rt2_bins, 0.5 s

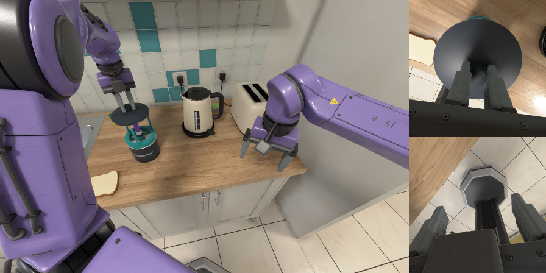R 423 2 1134, 0 0 -100, 0 -100 0, 94. L 417 485 1172, -1 0 -100, 81 -59 -1, 23. Base. Camera 123 35 1483, 63 31 -71, 44 -90 0

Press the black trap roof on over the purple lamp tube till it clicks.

0 128 128 128 128 128 128 0 128 128 112 127 126 128 254 128 128 128
